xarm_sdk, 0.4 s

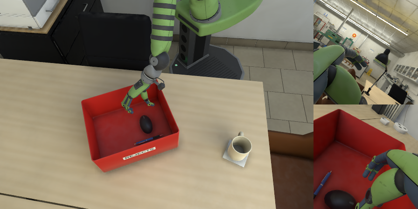R 341 -798 129, 10 -3 -99, -33 -95 -1, 84, tips 15 -9 143, 23 90 144, 6 90 144. L 515 84 371, 5 -98 -18, -92 3 -40, 118, tips 15 27 141, 23 -110 144, 6 -110 144. Camera 837 -1009 978, -46 27 -84, 58 81 -6
right.set_servo_cartesian([340.7, -798.1, 128.6, -179.4, -6.1, -19.0])
right.set_gripper_position(605)
right.move_thumb(15.0, -8.7, 143.3)
right.move_index(23.0, 90.4, 144.0)
right.move_middle(6.0, 90.4, 143.6)
left.set_servo_cartesian([514.8, 83.6, 371.2, -113.6, -63.9, -155.7])
left.set_gripper_position(850)
left.move_thumb(15.1, 27.5, 140.9)
left.move_index(23.2, -110.2, 143.8)
left.move_middle(6.1, -110.3, 143.7)

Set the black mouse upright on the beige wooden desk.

right.set_servo_cartesian([361.5, -804.7, 71.2, -179.4, -6.1, -19.5])
right.set_gripper_position(604)
right.move_thumb(15.2, -8.7, 143.4)
right.move_index(23.6, 90.3, 144.2)
right.move_middle(6.0, 90.2, 143.8)
left.set_servo_cartesian([514.8, 83.9, 371.3, -113.4, -63.9, -155.8])
